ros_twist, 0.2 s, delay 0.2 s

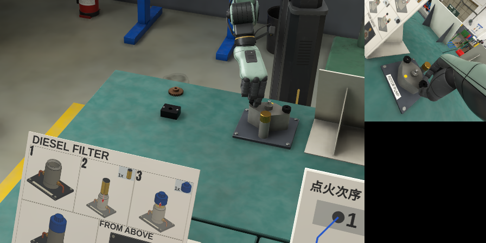R 72 368 94, 0 0 -100, -20 98 0, 10, tips 18 36 149, 22 77 150, 8 53 84, -13 50 75. Base. Camera 312 1957 1099, -1 -82 -57, -100 0 2

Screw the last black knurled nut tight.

twist: {linear: {x: 0.000, y: 0.000, z: 0.000}, angular: {x: 0.00, y: 0.00, z: 0.00}}
gripper: {position: 0.017}
thumb: {thumb_x: -0.016, thumb_y: -0.013, thumb_z: 0.001}
index: {index_x: 0.008, index_y: 0.011, index_z: 0.000}
middle: {middle_x: 0.000, middle_y: 0.000, middle_z: 0.000}
ring: {ring_x: 0.000, ring_y: 0.000, ring_z: 0.000}
cmd_vel: {linear: {x: 0.000, y: 0.000}, angular: {z: 0.00}}
